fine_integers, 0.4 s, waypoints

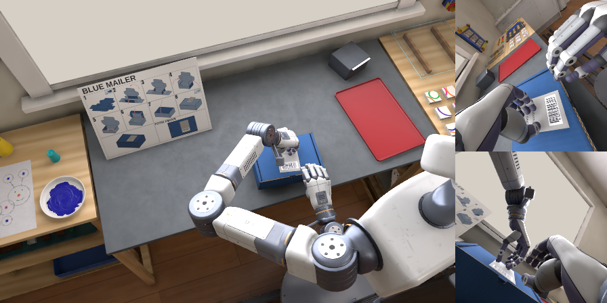R 381 28 122, 84 -24 -48, 48 -8 88, 19, tips 15 29 125, 21 64 125, 4 63 125, -12 64 121, -27 67 109. L 486 36 93, 0 0 -100, 7 100 0, 23, tips 15 -29 124, 21 -66 125, 4 -68 126, -12 -66 122, -27 -67 109. Base. Camera 20 509 1349, 40 -21 -89, -47 -88 0
38053,2766,12217,16895,13493,7481,1934,1467,2924,12471,2075,6371,12498,374,6346,12506,-1207,6404,12122,-2723,6661,10885,48611,3642,9344,1148,31371,40,2285,1493,-2890,12411,2127,-6580,12502,415,-6771,12558,-1241,-6578,12157,-2747,-6744,10921,0,0,0

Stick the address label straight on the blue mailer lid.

40787,-6721,14042,17737,14866,6963,1960,1418,2840,12477,2160,6379,12480,421,6344,12506,-1248,6451,12203,-2777,6621,10916,51376,2747,9119,1150,31357,41,2260,1489,-2869,12409,2138,-6568,12502,413,-6542,12484,-1239,-6592,12154,-2754,-6756,10920,-4,2,-2
